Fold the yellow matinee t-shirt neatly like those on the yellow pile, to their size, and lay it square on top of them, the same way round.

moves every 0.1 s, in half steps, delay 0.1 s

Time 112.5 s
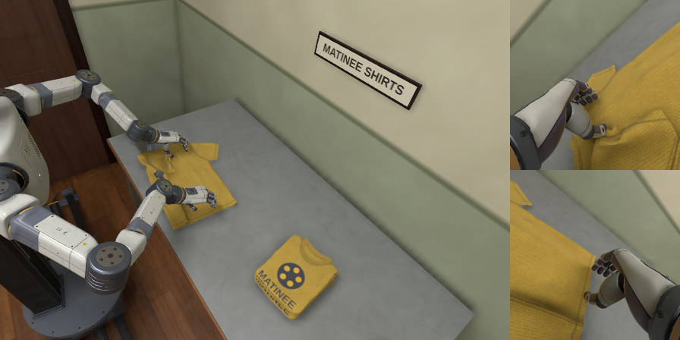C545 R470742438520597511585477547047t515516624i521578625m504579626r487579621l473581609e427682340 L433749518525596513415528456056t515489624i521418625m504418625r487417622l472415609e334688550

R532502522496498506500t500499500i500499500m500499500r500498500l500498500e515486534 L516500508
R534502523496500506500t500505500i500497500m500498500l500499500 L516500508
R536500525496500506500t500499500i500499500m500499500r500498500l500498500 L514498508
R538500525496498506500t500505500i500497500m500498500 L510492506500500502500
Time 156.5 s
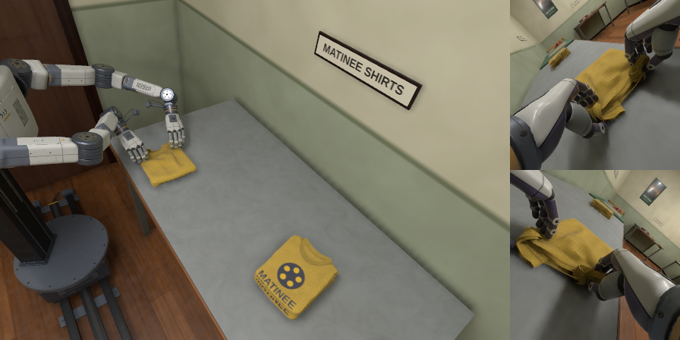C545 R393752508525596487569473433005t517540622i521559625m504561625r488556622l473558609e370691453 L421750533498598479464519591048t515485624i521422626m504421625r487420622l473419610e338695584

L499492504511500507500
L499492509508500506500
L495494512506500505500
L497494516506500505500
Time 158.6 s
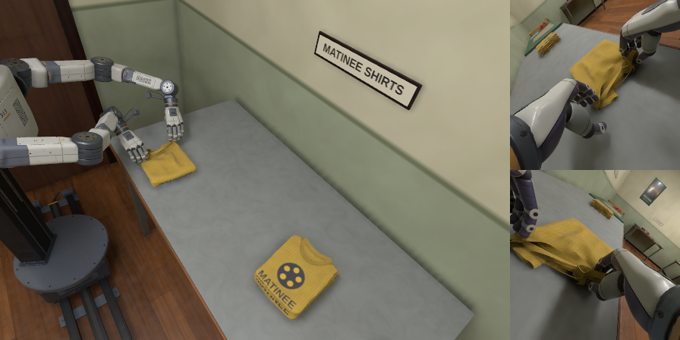C545 R393752508525596487569473433005t517540622i521559625m504561625r488556622l473558609e370691453 L417747544489599492463504593048t515485624i521422626m504421625r487420622l473419610e338689586

hold
R500500500t499505499i499496499r500501500l500501500e501492504
R499496503t498497501i499501500m500501500r500505500l500505500e502486506
R497496503503500501500t498490502i500505501m500504501r500509500l500507500e502494499
R497496503506500505500r500507500l500507500e503504491
R497498503508500506500t499487501i500509500m501508500r500507500l500508500e504510486
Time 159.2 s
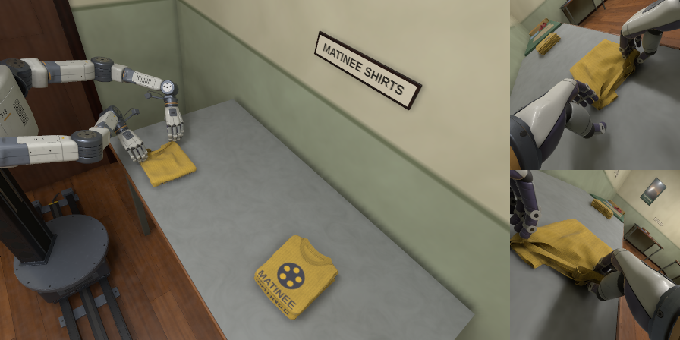C545 R392751509524596488569474433014t516534624i521562625m504563625r488563622l473563609e370690453 L417747544489599492463504593048t515485624i521422626m504421625r487420622l473419610e338689586

R497498503508500506500t500495500i500503500m501504500r500502500l500504500
R497498503508500506500t500493500i500506500m500506500r500506500l500507500e502516487
R497498503508500506500t500497500i500503500m500502500r500504500l500504500
R496500501508500504500t500494500i500506500m500505500r500507500l500507500
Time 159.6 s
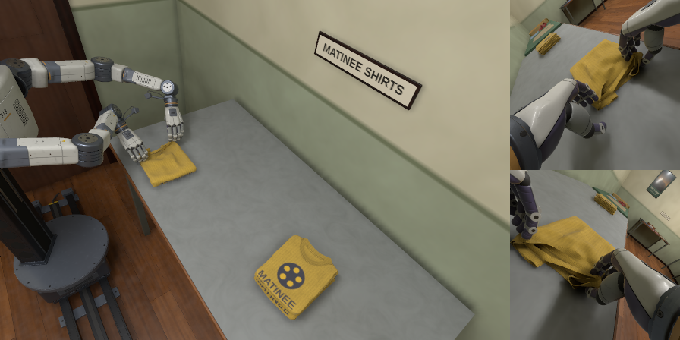C545 R392751510520598494570481431029t515525624i521569625m504569625r487569622l473571610e371693450 L417747544489599492463504593048t515485624i521422626m504421625r487420622l473419610e338689586

R497500503508500504500t500497500i500503500m500503500r500503500l500503500e500514487
R497500503506500505500t500494500i500505500m500506500r500505500l500505500
R497498503t500497500i500503500m500503500
R495496506t500494500i500506500m500506500r500506500l500506500
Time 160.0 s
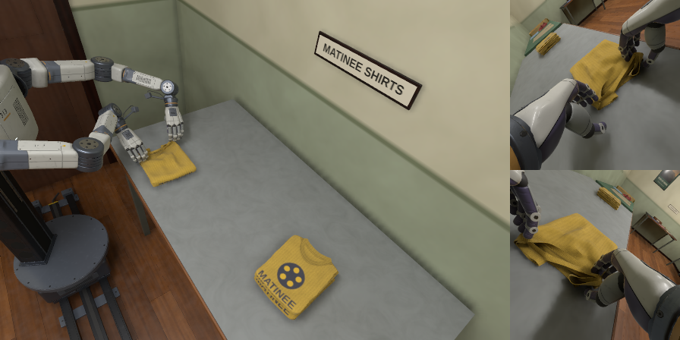C545 R391751510517599498571487431040t515520624i521574625m504574625r487574622l472577610e371694448 L417747544489599492463504593048t515485624i521422626m504421625r487420622l473419610e338689586

R495496506i500504500m500504500
hold
R501496502503500501500
R501496504505500503500
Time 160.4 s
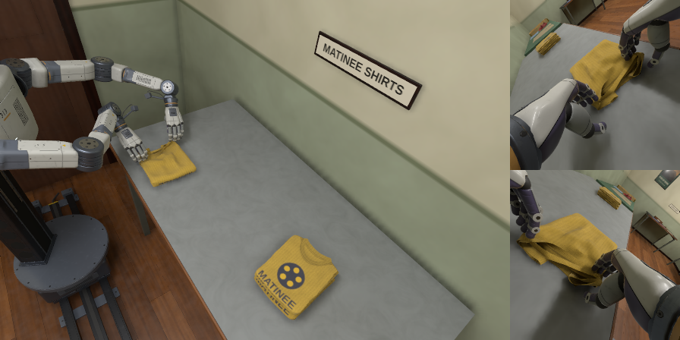C545 R390750511517599498571487431049t515515624i521578625m504579625r487579622l472581610e370694449 L417747544489599492463504593048t515485624i521422626m504421625r487420622l473419610e338689586

R501494504505500503500
R501494504505500503500
R499494504506500505500
R498494507506500505500
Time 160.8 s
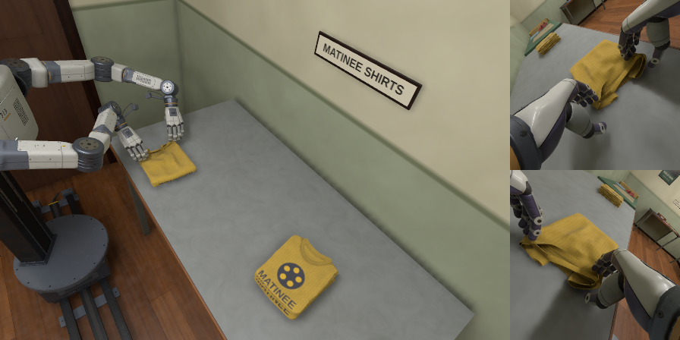C545 R390749512515599502571491430049t515515624i521578625m504579625r487579622l472581610e371694448 L417747544489599492463504593048t515485624i521422626m504421625r487420622l473419610e338689586

R499494509506500505500
R497494511505500503500
R495494512505500503500
R493494513508500504500e503494501
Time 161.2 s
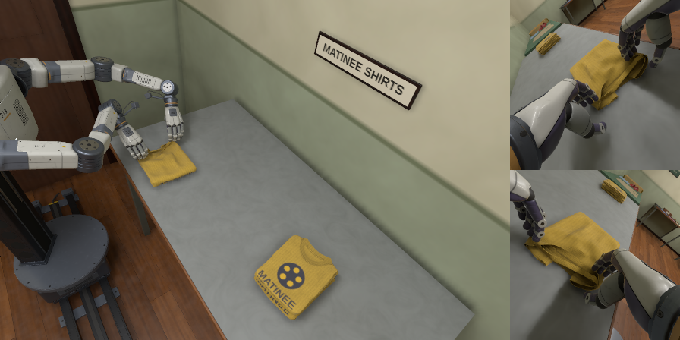C545 R390748514512599506571496430049t515515624i521578625m504579625r487579622l472581610e371694448 L417747544489599492463504593048t515485624i521422626m504421625r487420622l473419610e338689586

R493496513508500504500
R491498511506500505500
R489502512506500505500
R489504512506500505500
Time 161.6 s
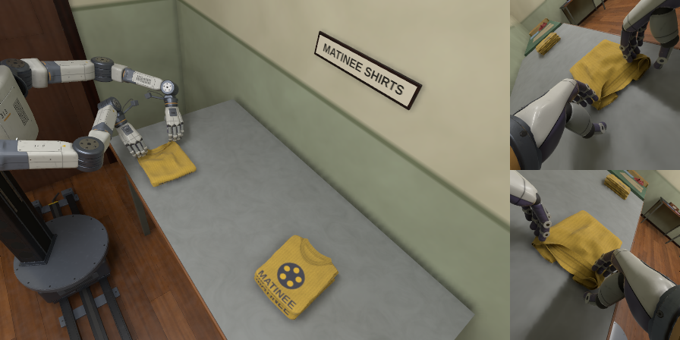C545 R388747517509599511571501430049t515515624i521578625m504579625r487579622l472581610e371694448 L417747544489599492463504593048t515485624i521422626m504421625r487420622l473419610e338689586

R489504512506500505500
R491504511506500505500
R492502509505500503500
R494498506
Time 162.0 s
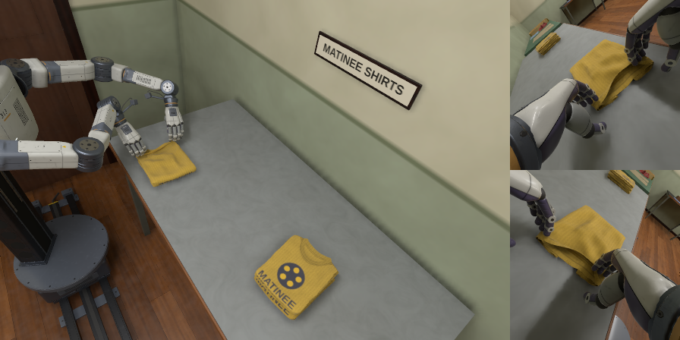C545 R386748520506599515571506430049t515515624i521578625m504579625r487579622l472581610e370695449 L417747544489599492463504593048t515485624i521422626m504421625r487420622l473419610e338689586

R495494504
R496490501
R498490501
R499492503
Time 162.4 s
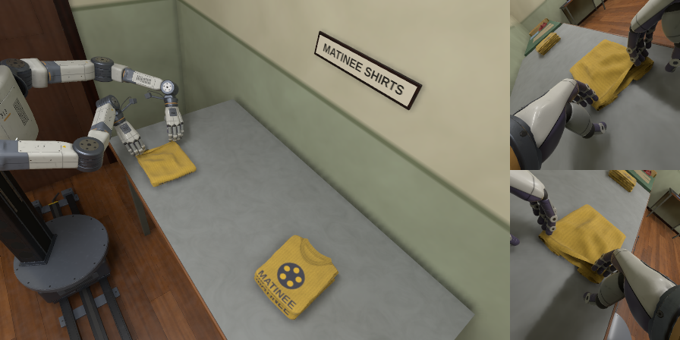C545 R385746520506599515571507430049t515515624i521578625m504579625r487579622l472581610e370695449 L417747544489599492463504593048t515485624i521422626m504421625r487420622l473419610e338689586

hold
R500500500
hold
hold
hold
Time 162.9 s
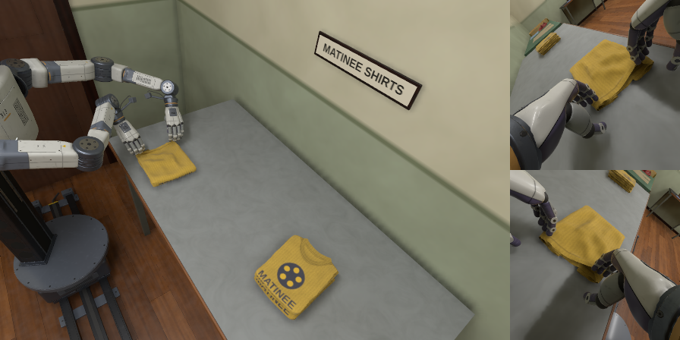C545 R384746521506599516571507430049t515515624i521578625m504579625r487579622l472581610e370694449 L417747544489599492463504593048t515485624i521422626m504421625r487420622l473419610e338689586

R500496500497500499500t500501500m500499500r500499500l500499500 L500496500r501501500l500501500
R500492500495500497500t500502500m499500500r500496500l500496500 L499490498t500499500i500501500
R498490501492500494500t500501500i500499500m500499500r500499500l500499500 L499486498m500501500r500502500
R498490501491500492500t500501500r500496500l500496500 L499486496r500502500l500502500
R497494499492500494500t500505500i500497500m500499500r500496500l500496500e497486516 L499490496t501495500i500503500m500502500
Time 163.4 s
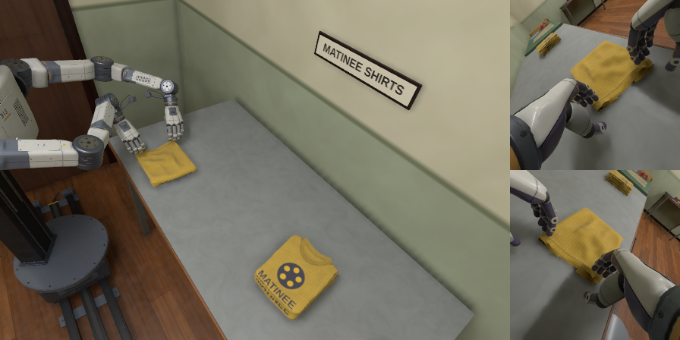C545 R384744520509599511571502430047t515516624i521578625m504578625r487577622l472579610e370693452 L417745543489599492463504593047t515484624i521423626m504422625r488422622l473419610e338688587

R501498496490500495500t500503500i500496500m500496500r500498500l500498500 L500494494t500496500m500504500r500503500l500503500
R501502491492500496500t500504500i500498500m500499500 L501500489497500499500t500496500i500503500m500502500
R503504489494500495500i500497500m500496500r500499499l500499500e503490503 L503504482495500497500t500497500i500503500m500504500r500504500l500503500
R504508486495500497500t500503500m500499500e505490496 L502508480494500495500t500496499i500504499m500501499l500503500
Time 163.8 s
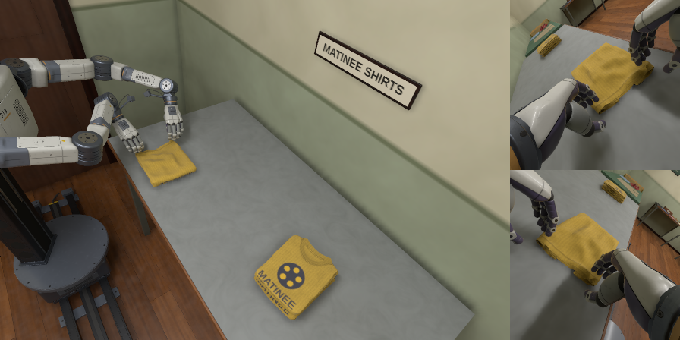C545 R385744519512599506571495430041t515520624i521575625m504576625r487575622l472576610e370691453 L417744542490599491463505593040t515480624i521426626m504425625r488425622l473423610e338688587

R505508488495500497500t501507499i500495500m500498500r500498500l500498500 L503510482494500495500t500498500i500502500m500503500r500503500l500503500
R503512491495500497500t500501500i500499500 L503512489495500497500t500496500i500503500m500501500
R503514495t500505499i500497499m500498499r500498500l500498500 L502512493495500497500t500500501i500501500m500503500l500502500
R501516497497500499500t499500500i500499500m500499500 L501514497494500495500t500496500i500503500m500501500r500501500
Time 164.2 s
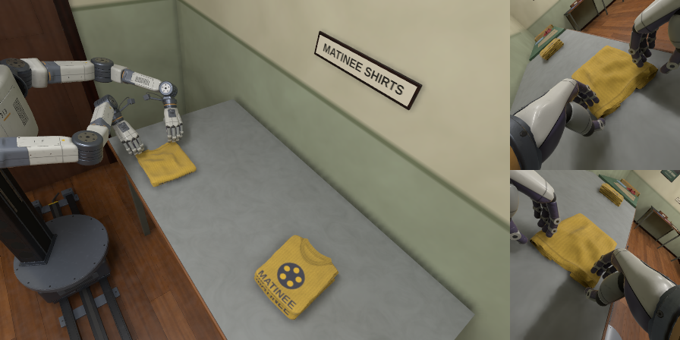C545 R386746517515599502571491430034t516524624i521571625m504574625r487573622l472575610e370691453 L418746538492599487463509593033t515477624i521429626m504427625r488428622l473426610e337690586

R502516499497500499500t500505500i500496500m500499500 L499518498494500495500t499500500i500501500
R500516500t500499500i500501500m500501500 L500518500495500497500t500501500i500499500m500501500
R500516500497500499500t500505500i500498500m500498500r500499500 L502516499t500501500i500499500r500501500l500501500
R500516500t500497500i500501500m500497500 L502516499497500499500
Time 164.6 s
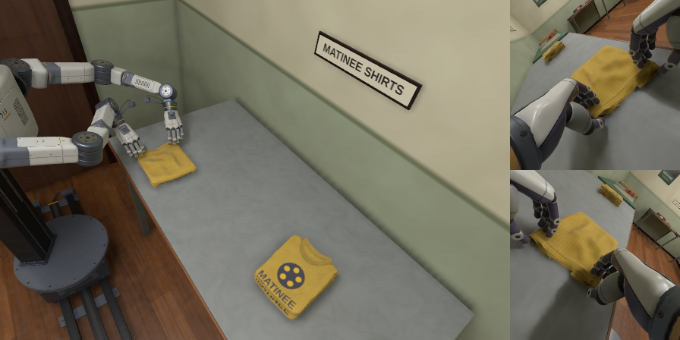C545 R386749516515599501571490430030t515526624i521569625m504573625r488571621l472573610e369692453 L418749538495598483464514592032t515476624i521430625m504429625r488429622l473427610e337693586

R500512500499500498500t500499500i500498500m500496500r500497500l500497500 L500514500497500497500t500499500r500504500l500504500
R501508497i500501500m500501500r500495500l500495500 L499508498t500495499i500503499r500505500l500505500
R503502497t500505500i500498500m500501500e501508496 L501502496t500496500i500505500m500504500r500504500
R505500496t500503500i500497500m500496500e500512494
